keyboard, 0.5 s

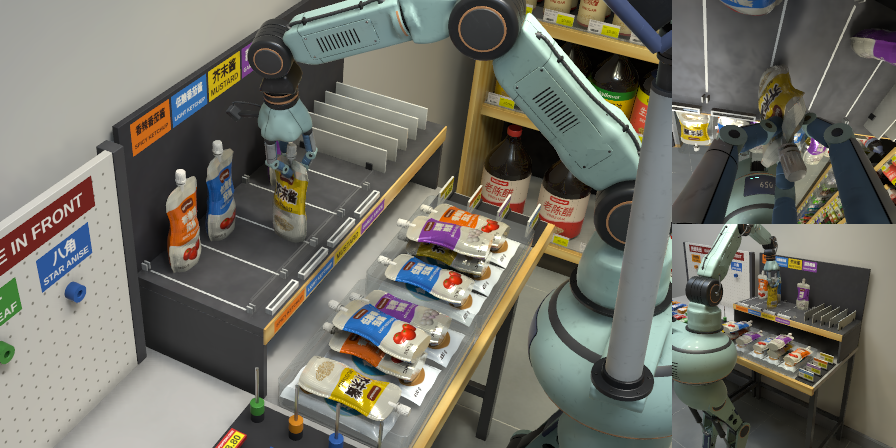R -41 897 1372, 12 99 13, 67 -17 73, 4, tips 0 -8 147, 10 5 146, -8 7 147. Base. Camera 1214, 3 60 80, 100 -4 0

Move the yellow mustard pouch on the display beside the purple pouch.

> a4 r18 w4 q5 x4
